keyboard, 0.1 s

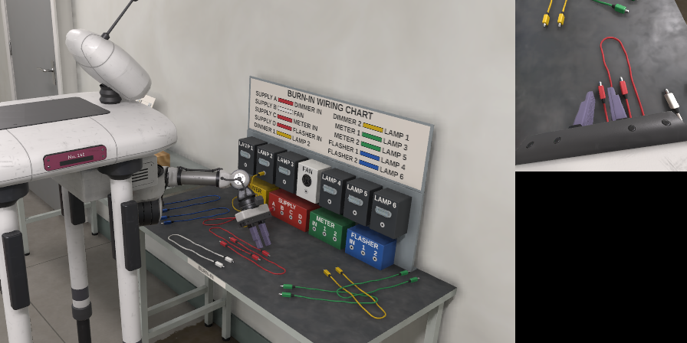R 52 885 1680, 37 82 -44, -75 -1 -66, 25. Camera 922, 1 35 94, 100 -4 0

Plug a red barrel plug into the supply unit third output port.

> f3
